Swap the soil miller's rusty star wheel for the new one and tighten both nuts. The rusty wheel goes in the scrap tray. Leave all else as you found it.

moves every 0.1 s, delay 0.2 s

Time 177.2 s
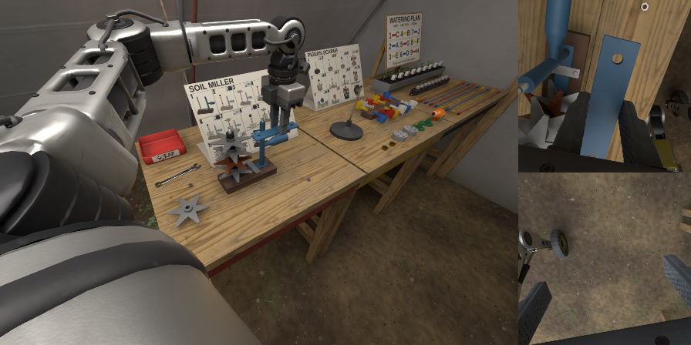C543 R623555158500600500574500433110e607511227 L515573369500600500553500415029e448519341 E543543

L505560491
L504560492
L503559493
L502551495
L500541497
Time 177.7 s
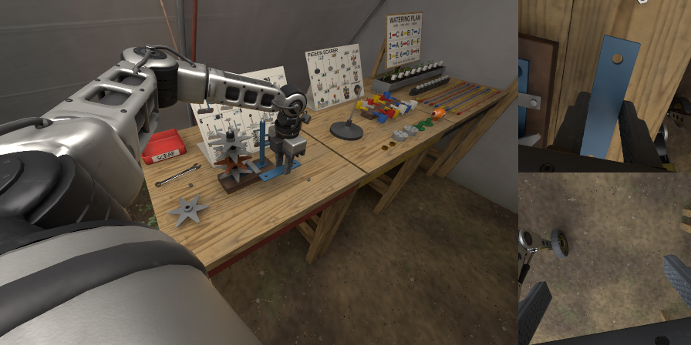C543 R623555158500600500574500433110e607511227 L520609363500600500553500415029e455531343 E542543

L500529499
L500519500
L500509500
hold
hold
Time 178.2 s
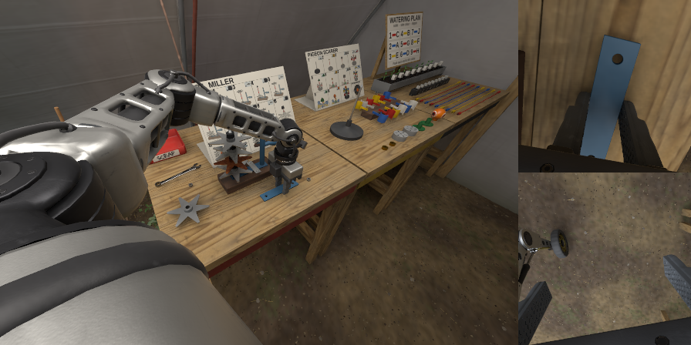C543 R623555158500600500574500433110e607511227 L520624363500600500553500415030e458538343 E543543

L500501500500500500517
hold
hold
hold
L500492500500501500500
L500476500
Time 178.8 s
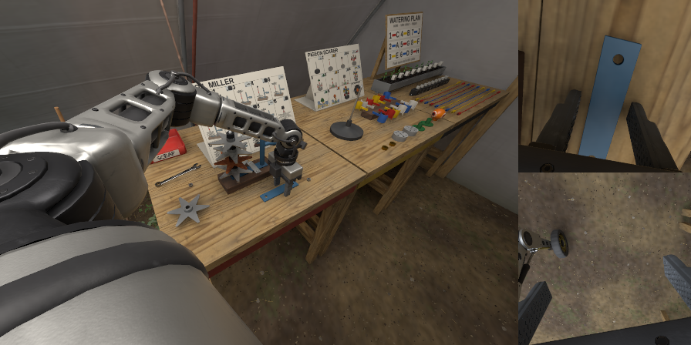C543 R623555158500600500574500433110e607511227 L520624363500600500553500415046e458538343 E543543

L500459502502504497496
Re500500500 L500448505503510494500e478476498
L500442507504514492500
L500440507504515491500
L497440507504516489500
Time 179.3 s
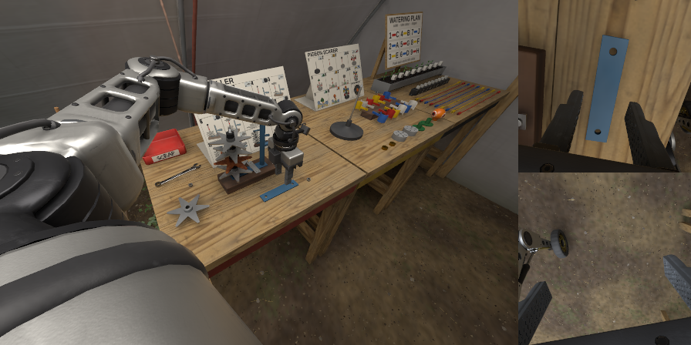C543 R623555158500600500574500433110e607511227 L520608364505600503546500411043e451531342 E542543

L491441507503517487500
L480448508503516484500
L468458508503515481500
L457471507502514479500
L450484507501511478500
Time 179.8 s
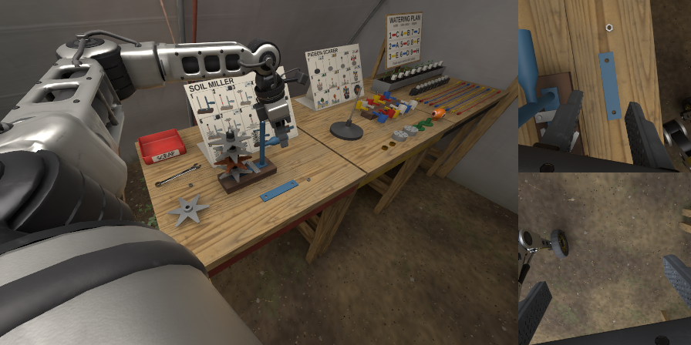C543 R623555158500600500574500433110e607511227 L515575368530595505517500401043e432525337 E542543

L446493506500509478500
L445497506500508479500
L451501505500507482500
L461507503499506487500e486509481
L477513502499504492500
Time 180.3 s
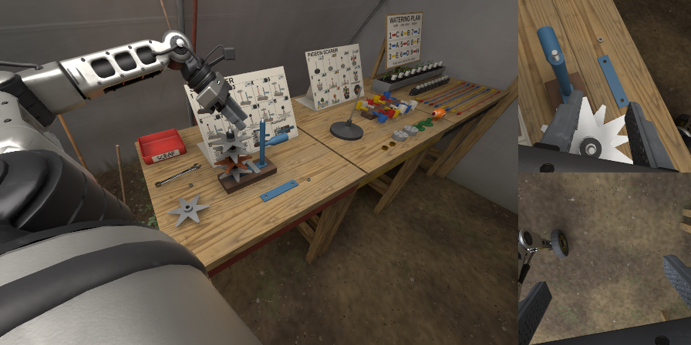C543 R623555158500600500574500433110e607511227 L488566371566575498497500400043e405532317 E543543

L495518501500502496500
L508521499
L515521498
L514515499
L507507499
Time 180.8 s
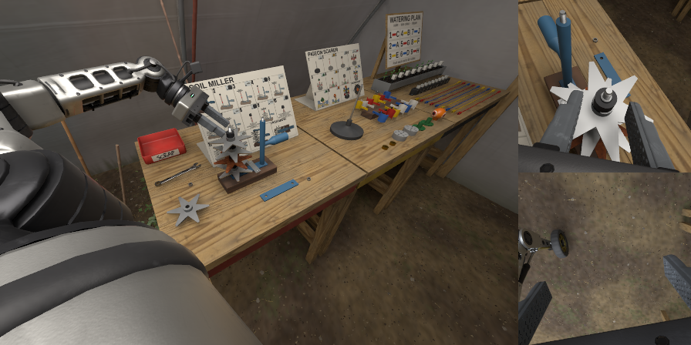C543 R623554158500600500574500433110e607510227 L478573372576564493491501400043e402534313 E543543

L501502500500500500460
L499500500500500500460
L500499500500500500466
hold
hold
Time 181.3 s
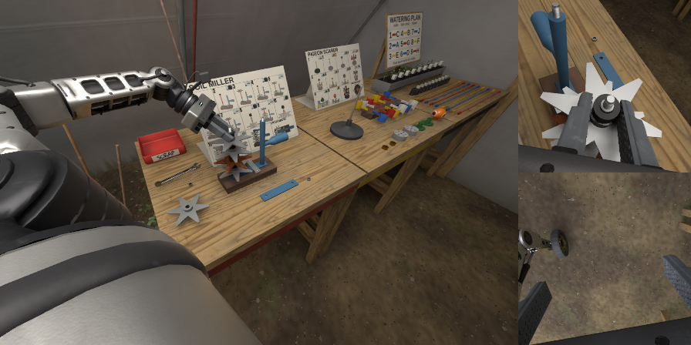C543 R623554158500600500574500433110e607510227 L482577372576564493491500400025e403533314 E543543

hold
hold
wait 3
L500482500
L500464500
L500459500
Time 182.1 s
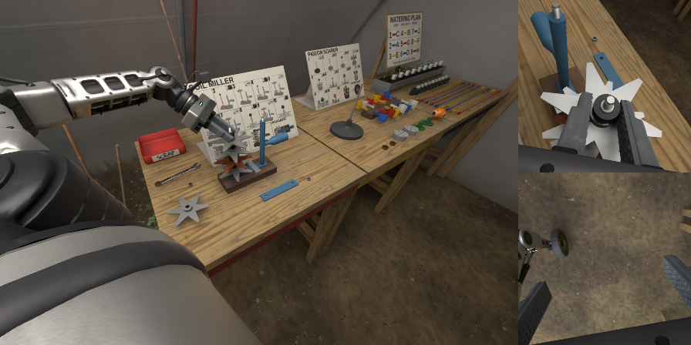C543 R623554158500600500574500433110e607510227 L482576372576565493491500400025e403533314 E542543

L500463498
L502476489
L504491477
L506501460e486511477
L508507448
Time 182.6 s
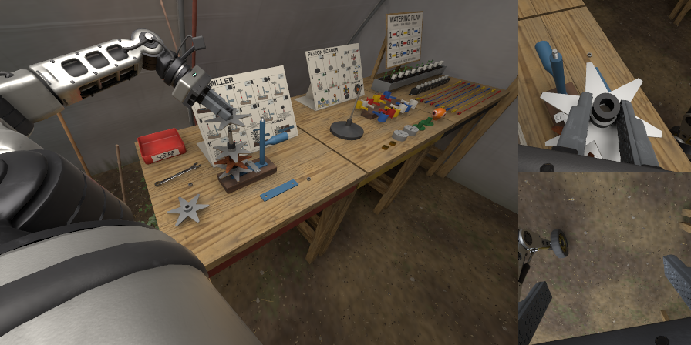C543 R623554158500600500574500433110e607510227 L482559368576565493491501400025e402533313 E542543

L508516445
L505527448
L502539461
L498551474e494503481
L495558486e497506489
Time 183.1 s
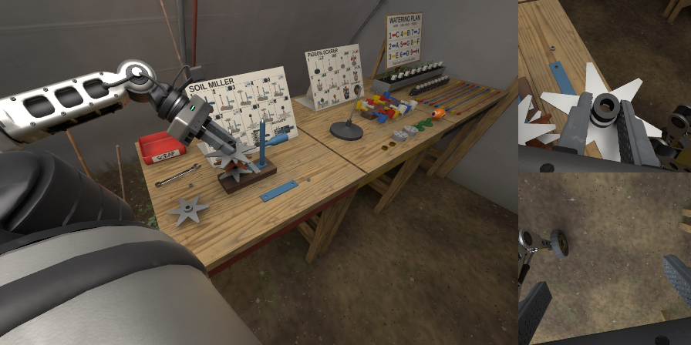C543 R623555158500600500574500433110e607511228 L486569341576564494491501400025e393539297 E542543

L494560493
L494559496
L494556496
L495548497
L497539498e508499519
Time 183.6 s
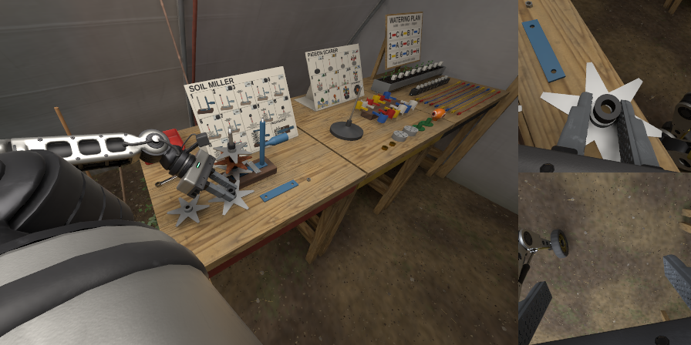C543 R623555158500600500574500433110e607511227 L483604335577564493491500400025e392541294 E542543

L499528500e508495520
L499519500e507495516
L499509500e504498508
L499503500e502500503
L500500500e501501501
